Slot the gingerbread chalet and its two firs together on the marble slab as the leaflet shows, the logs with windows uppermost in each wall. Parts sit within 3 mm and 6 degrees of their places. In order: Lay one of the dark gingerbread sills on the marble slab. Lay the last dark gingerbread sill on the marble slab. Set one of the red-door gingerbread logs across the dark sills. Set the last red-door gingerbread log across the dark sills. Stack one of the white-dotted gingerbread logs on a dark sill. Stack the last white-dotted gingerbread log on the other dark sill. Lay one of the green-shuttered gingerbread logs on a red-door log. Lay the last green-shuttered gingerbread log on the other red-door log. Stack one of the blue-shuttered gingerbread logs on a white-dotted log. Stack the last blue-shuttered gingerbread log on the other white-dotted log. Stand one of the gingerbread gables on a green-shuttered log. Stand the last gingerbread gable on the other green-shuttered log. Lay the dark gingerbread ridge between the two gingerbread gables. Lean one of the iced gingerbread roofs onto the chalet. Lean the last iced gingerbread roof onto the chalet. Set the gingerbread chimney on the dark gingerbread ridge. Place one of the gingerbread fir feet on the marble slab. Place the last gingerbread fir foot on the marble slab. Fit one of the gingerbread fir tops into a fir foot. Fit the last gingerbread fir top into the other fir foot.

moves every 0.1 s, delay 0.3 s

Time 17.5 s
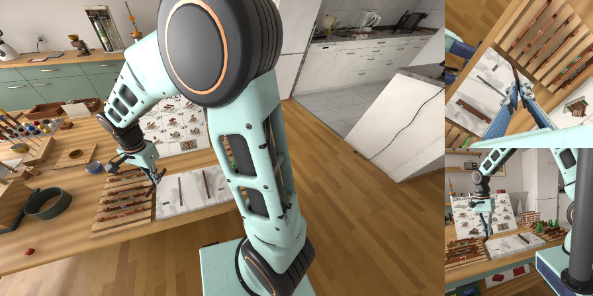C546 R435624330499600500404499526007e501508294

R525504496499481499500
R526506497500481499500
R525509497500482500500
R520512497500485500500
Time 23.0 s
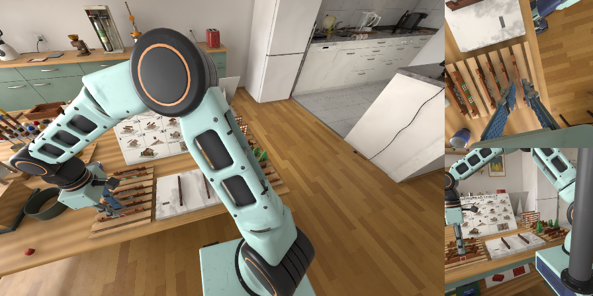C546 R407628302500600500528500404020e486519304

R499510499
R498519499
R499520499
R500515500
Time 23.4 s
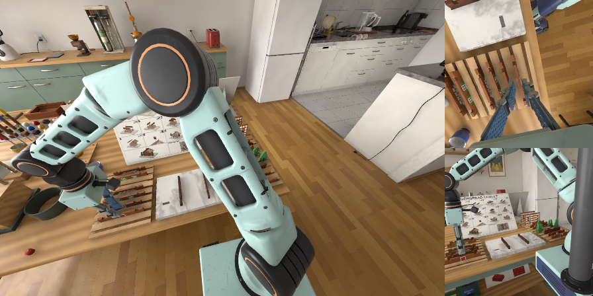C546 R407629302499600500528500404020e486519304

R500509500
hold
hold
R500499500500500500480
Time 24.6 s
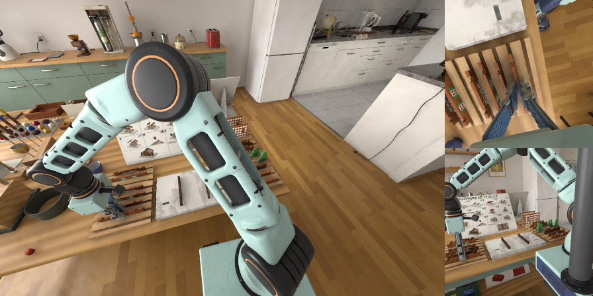C546 R407636302500600500528500404007e484521305

R524483516
R536486524
R542489528
R545491530
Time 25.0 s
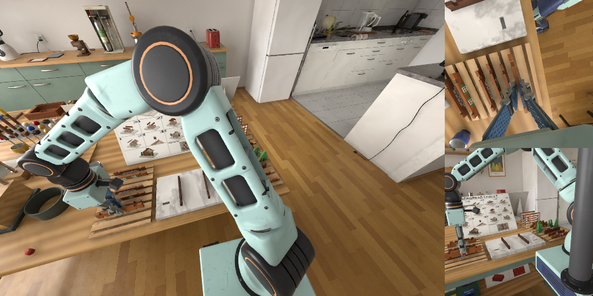C546 R411627304499600500528500404007e492515303

R546493530
R546495530e530490493
R547497530
R547499531
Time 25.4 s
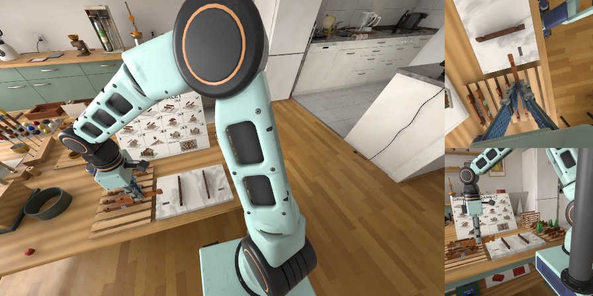C546 R429622317499600500528500404007e507508299

R546501530
R544504529
R539507526
R530510520
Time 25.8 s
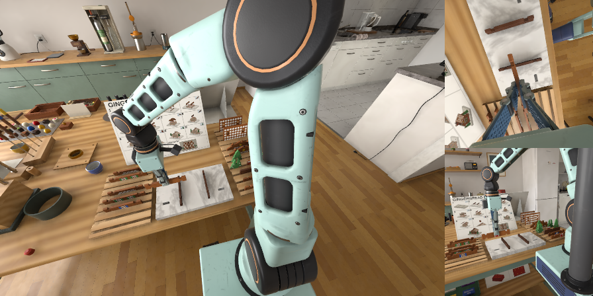C546 R450621331499600500528500404007e518504295

R518513512
R507513504
R501508501
hold
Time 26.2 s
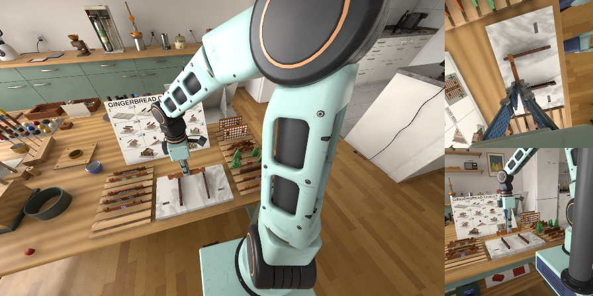C546 R465625341499600500528500404007e522504296

hold
hold
R499502499499500500500
R498504499
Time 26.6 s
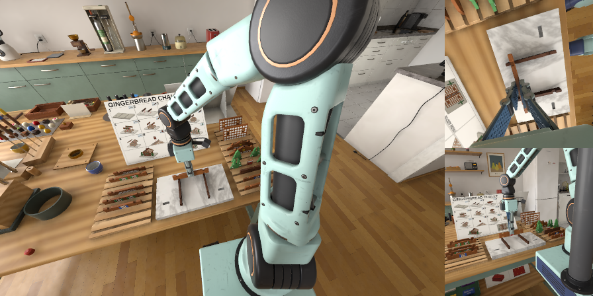C546 R466628342499600500528501404007e522505297

R499506500
R500507500
R500507500
R500506500
R500506500
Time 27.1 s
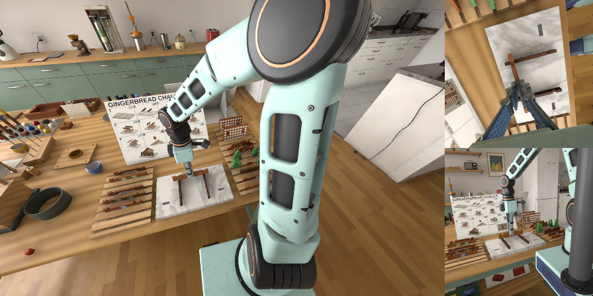C546 R466630341500600499528499404007e521506300

R500506500
hold
hold
R500501500500500500510
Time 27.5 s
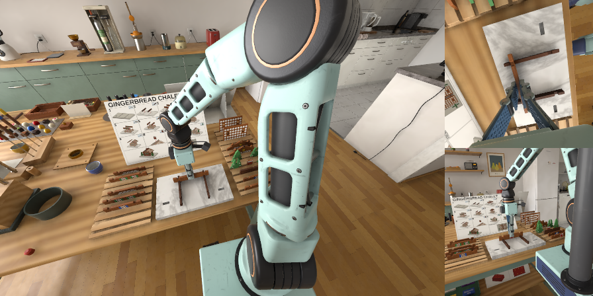C546 R466633341500600499528500404007e521507302

hold
hold
hold
R500498501
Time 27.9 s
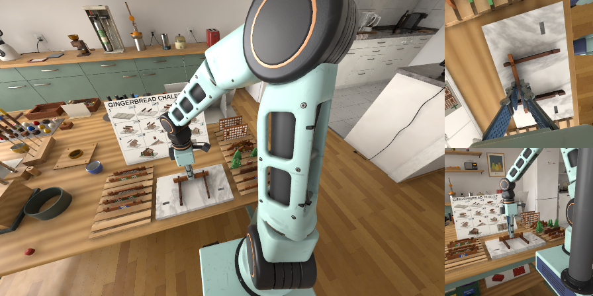C546 R466633341500600499528500404015e521507302

R500490500
R500482500
R500486500e498495488
Re492497489
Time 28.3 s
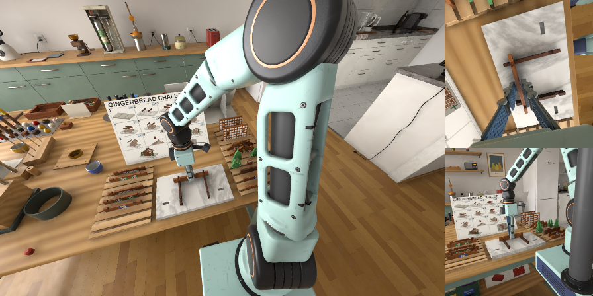C546 R466633341500600499528500404017e521507302

Re489498490
Re489498490
Re489498491
Re490498492
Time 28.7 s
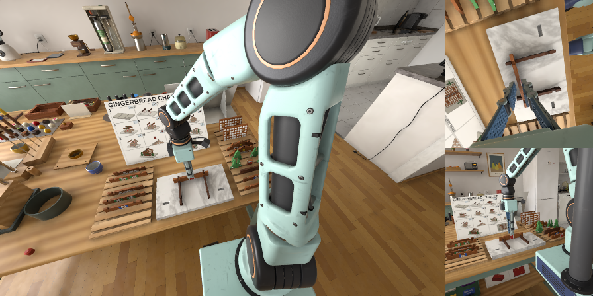C546 R466628341499600500528500404017e519504295

Re491498492
R500500499e491499492
Re491499492
Re491500493
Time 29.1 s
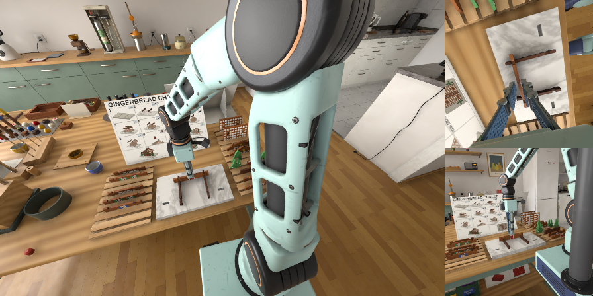C546 R466628341499600500528500404017e514504292

Re492500493
Re492500493
Re491500493
R499500500e491500493
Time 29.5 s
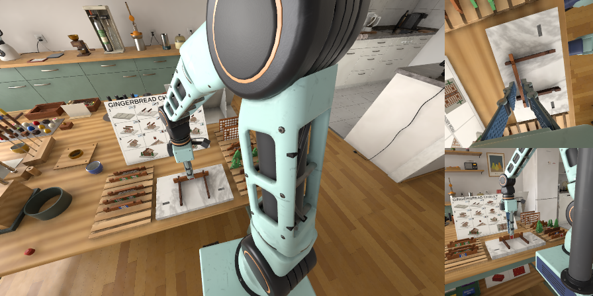C546 R466628341500600500528500404017e511504289

Re491501494
R500500500500500500503e492501493
R508492499e502497490
R519481498
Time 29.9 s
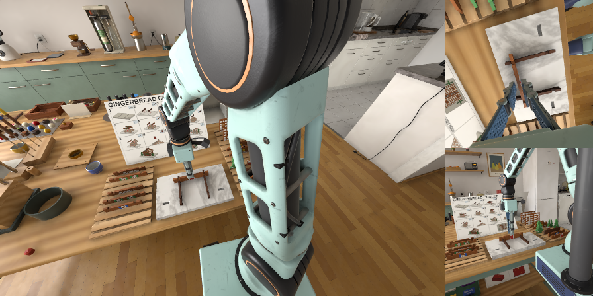C546 R466628341500600500528500404017e507504285

R534477497
R546482496
R552489495
R555494495
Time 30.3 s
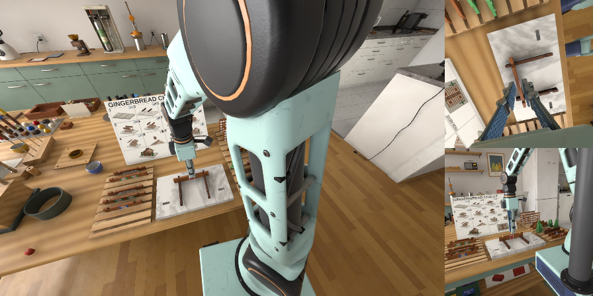C546 R471623341499600500528500404020e513501280

R555498496499499499500
R555501496
R554503496500499499500
R554505495
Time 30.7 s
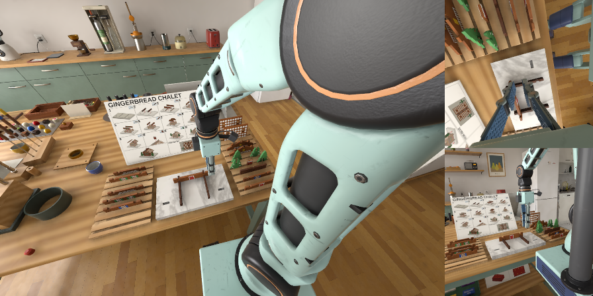C546 R494618339499600500528500404020e527499272

R555507495
R555509496
R550512496500499499500
R544514497
